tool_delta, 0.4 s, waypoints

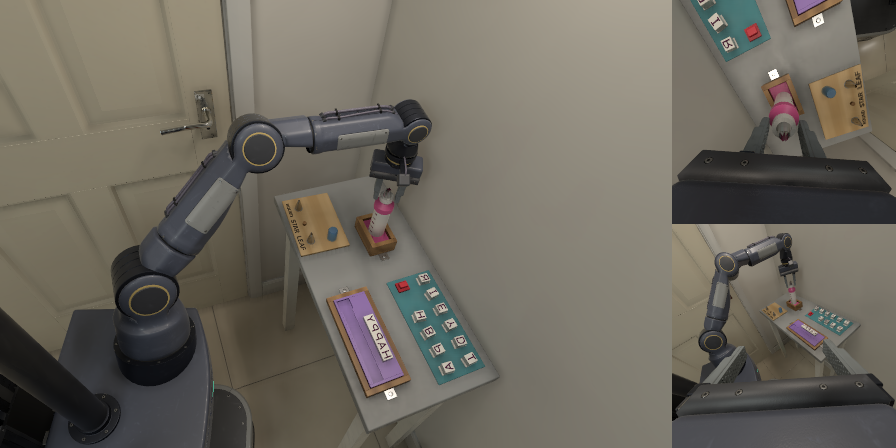R 33 549 64, 15 46 88, 96 14 -23, 110. L 212 768 696, 0 100 0, -99 0 12, 41. Base. Camera 944, 9 79 61, 99 -11 0

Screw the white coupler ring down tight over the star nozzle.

R500500500 L500500500500500447500 B500500500
